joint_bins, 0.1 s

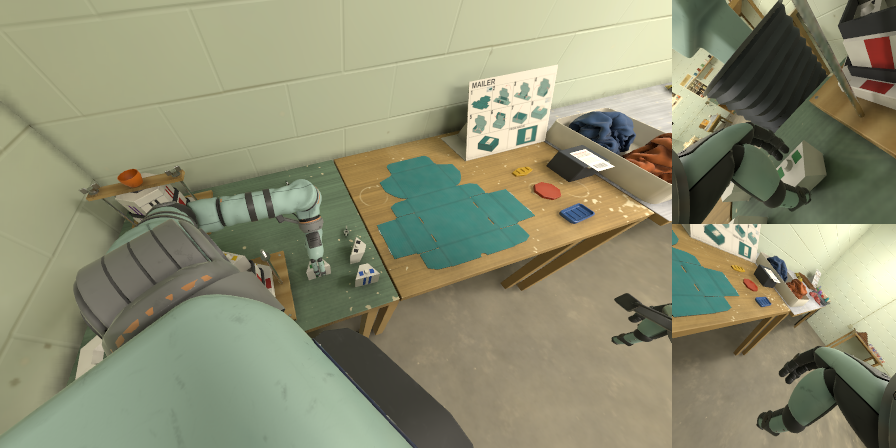R joints 96 70 -111 119 67 -72 128, 486 -259 191, 0 0 -100, 94 -35 0, 50, tips 13 8 105, 18 71 105, 4 71 106. L joints 1 62 -18 111 126 -103 -64, 254 318 59, 0 0 -100, 50 86 0, 49, tips 13 -9 105, 18 -70 105, 3 -70 105. Torso joints 302. Base. Head 42 50. Camera 84 52 643, 43 43 -80, 67 -74 -5

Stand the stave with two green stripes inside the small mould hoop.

128 128 128 128 128 128 128 162 128 128 128 128 128 128 128 128 128 128 127 128 127 127 128 127 130 128 127 128 128 130 128 128 129 128 128 128 128 128 128 128
